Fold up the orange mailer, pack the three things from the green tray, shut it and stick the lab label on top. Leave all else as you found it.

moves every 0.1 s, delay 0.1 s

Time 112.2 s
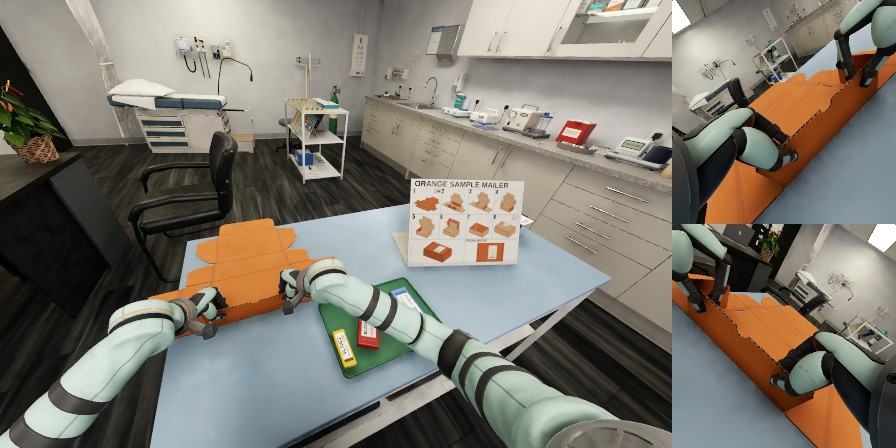C536 R475625342472596499447485584000t514532604i518542606m506541604e567609300 L441625328522596518515515402000t513467604i518457605m502459604e401608234 E477526

R499498502495500498500 L500498502496500498500
R499498503494500498500 L499498503495500498500
R499499502495499498500 L499498502495500498500
R499498500497498499500 L500498499497499499500
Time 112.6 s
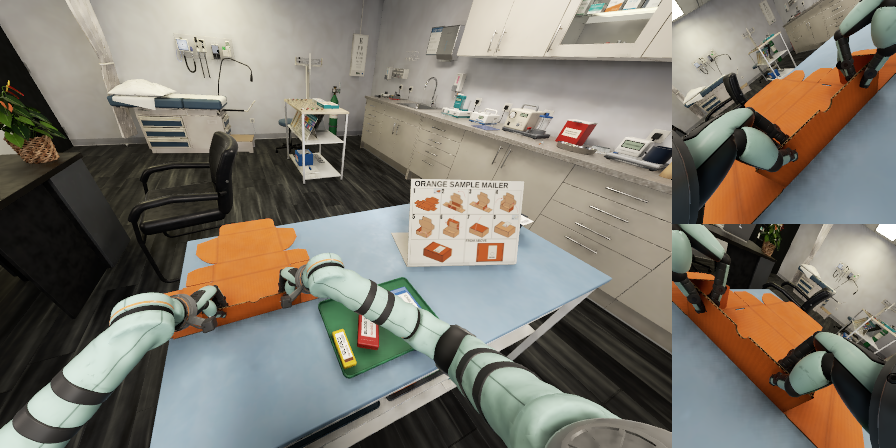C536 R474625343474596493447492585000t514532604i518542605m507541604e565606302 L440625329524596512516508402000t513467604i518457605m502459604e401605237 E477526

R500499499499497500500 L502498495499498500500
R500498498500495500500 L503498491499496500500
R500498497500493500500 L503498490500494500500
R500499498500494500500 L502498491500494500500
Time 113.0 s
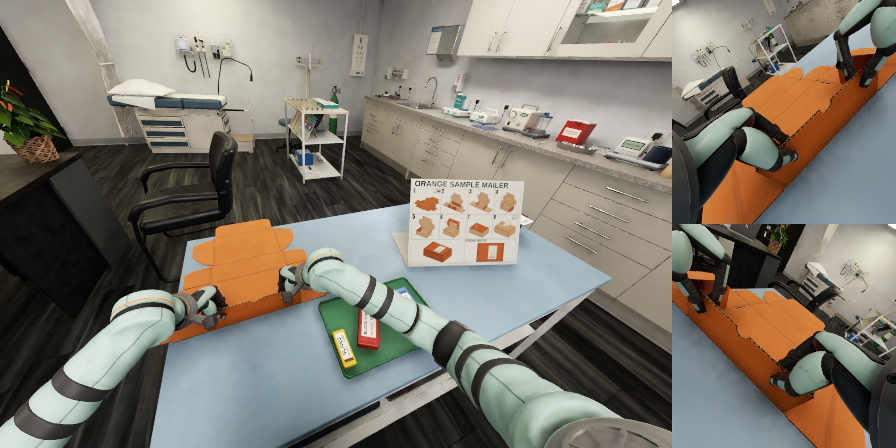C536 R474624342475596490442494581000t514532604i518542605m507541604e565605303 L441625327524596511521506402000t513467604i518457605m502459604e402607236 E477526

R501499499500496501500 L503496494499496501500
R505496501498498505500 L507484500498499505500
R510494504495499509500 L513471505496500509500
R514495506493499513500 L520463509494500512500
